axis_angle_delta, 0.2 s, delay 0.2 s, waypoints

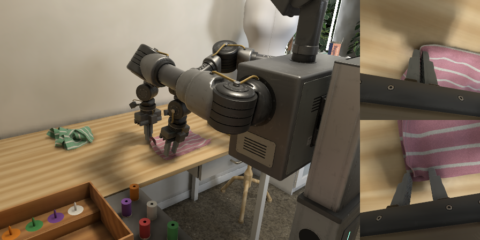R 471 109 810, 24 1 -97, 3 -100 -1, 30. L 626 105 809, -4 0 -100, 2 -100 0, 4. Base. Camera -348 790 1392, 69 -61 -39, -65 -76 4

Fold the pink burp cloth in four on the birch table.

right position: 0.0 0.3 1.2; rotation: 0.45 -0.89 -0.07 0.4; gripper: 3.8
left position: 0.0 -0.1 0.1; rotation: 0.19 -0.98 -0.07 0.7; gripper: 0.5
base: 0.0 0.0 0.0
